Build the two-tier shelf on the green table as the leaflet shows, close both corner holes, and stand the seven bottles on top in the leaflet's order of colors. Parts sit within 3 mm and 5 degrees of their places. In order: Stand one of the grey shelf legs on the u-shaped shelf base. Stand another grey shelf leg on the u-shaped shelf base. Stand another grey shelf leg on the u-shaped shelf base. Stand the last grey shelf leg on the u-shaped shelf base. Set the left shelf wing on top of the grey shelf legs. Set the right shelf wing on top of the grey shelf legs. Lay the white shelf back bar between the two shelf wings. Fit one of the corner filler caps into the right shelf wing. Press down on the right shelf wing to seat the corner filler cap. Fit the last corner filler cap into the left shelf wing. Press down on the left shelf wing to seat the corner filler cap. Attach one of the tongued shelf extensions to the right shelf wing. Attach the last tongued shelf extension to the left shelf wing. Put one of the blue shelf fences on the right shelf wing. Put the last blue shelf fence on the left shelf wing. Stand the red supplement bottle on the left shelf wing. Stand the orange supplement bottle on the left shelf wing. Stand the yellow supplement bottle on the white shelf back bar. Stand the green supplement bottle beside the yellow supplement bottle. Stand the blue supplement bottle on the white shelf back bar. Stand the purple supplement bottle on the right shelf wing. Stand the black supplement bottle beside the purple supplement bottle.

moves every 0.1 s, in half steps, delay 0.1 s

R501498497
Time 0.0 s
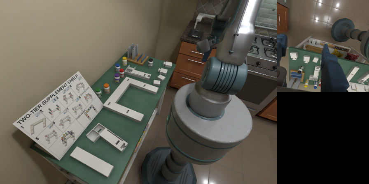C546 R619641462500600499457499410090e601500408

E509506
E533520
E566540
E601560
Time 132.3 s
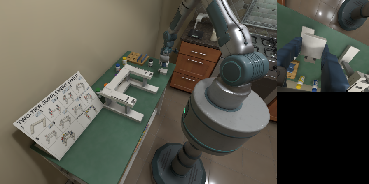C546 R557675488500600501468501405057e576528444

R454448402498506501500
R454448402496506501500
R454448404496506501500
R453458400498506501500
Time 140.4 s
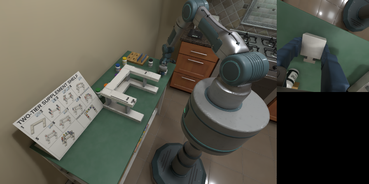C546 R563709506500600500468500405057e579562460

R501496497500500500490
hold
hold
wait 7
R500468494
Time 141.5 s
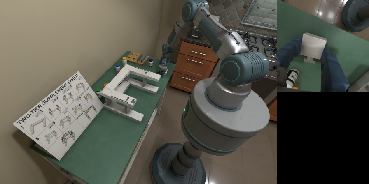C546 R563709506500600500468500405057e579562460

R496438489
R488412472
R481406451
R475404439
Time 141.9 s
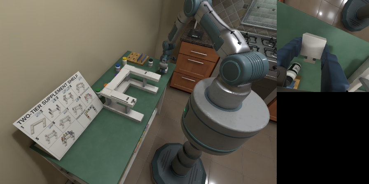C546 R562696503500600501468501405057e578547455

R470408432498502501500
R468416424
R465422417497502499500
R462428412497502499500
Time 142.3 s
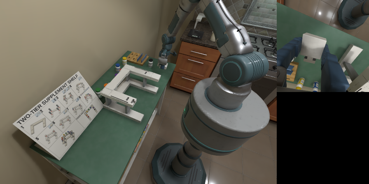C546 R556679489500600501467501405057e574529444

R461432408
R460436406498502501500
R459440406
R457458401498502501500
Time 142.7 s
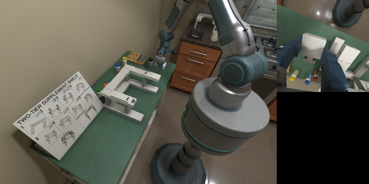C546 R547665470500600501466501406057e570515429

R456478393
R454492389497502499500
R451496390
R451496390498502501500
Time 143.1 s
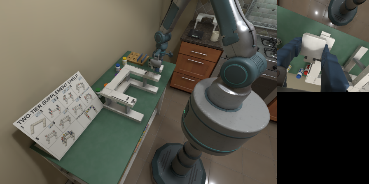C546 R538661449501600501465501407057e563510417

R451496390
R452496390498504501500
R452496390
R453496390498502501500
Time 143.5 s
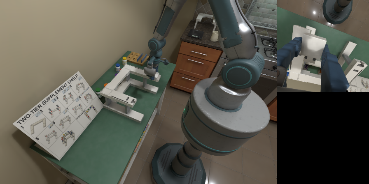C546 R528660428501600501463501407057e555507404

R454498389498502501500
R452498390
R451498390498502501500
R453496390
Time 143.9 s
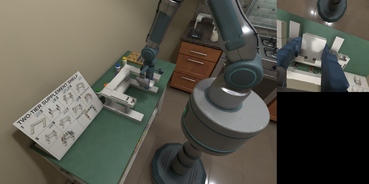C546 R519660406501600501461501408057e548507390

R454498389496502502500
R458506398
R461516412498502501500
R474530442
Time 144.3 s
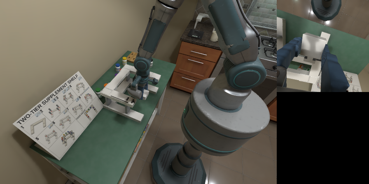C546 R509661385501600500460501408057e543509377

R488536468
R498526490
hold
hold
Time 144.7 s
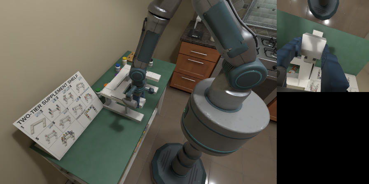C546 R506667379501600500460501409057e538513375

hold
hold
hold
R503498503
R504498505
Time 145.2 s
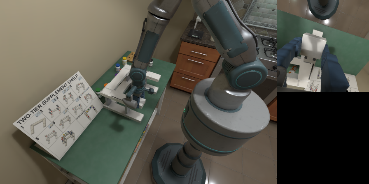C546 R506667379501600500460500409057e538513375

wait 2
R503498501
hold
R502498504
R502496510
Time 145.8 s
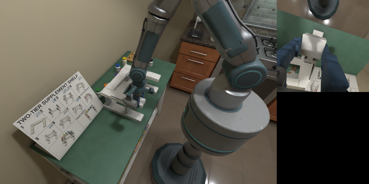C546 R507667379501600500460500409057e538513375

R503496512499500498500
hold
hold
hold
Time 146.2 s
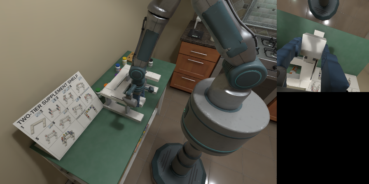C546 R507667381502600500460500409057e538513376

hold
hold
R504502500
R506508499
R506512499
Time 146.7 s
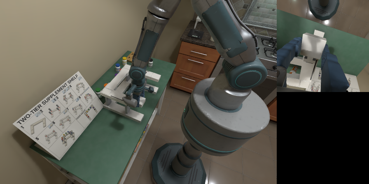C546 R507667381502600500460500409057e537514376

R504512500
R501508502
R499504503
R501502502501500502500
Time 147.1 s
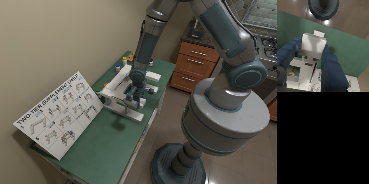C546 R507670381502600500460501409057e536515377

R502504499
R502504499
hold
hold
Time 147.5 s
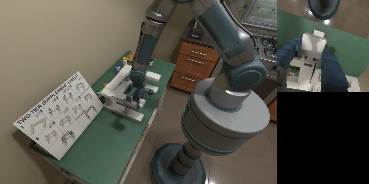C546 R507671381501600500460501409057e535516377

hold
R503506501
R503516501
R503522501
R503518501
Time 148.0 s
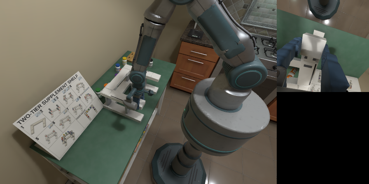C546 R507674381502600500460501409057e533519377

R503510501
hold
hold
hold
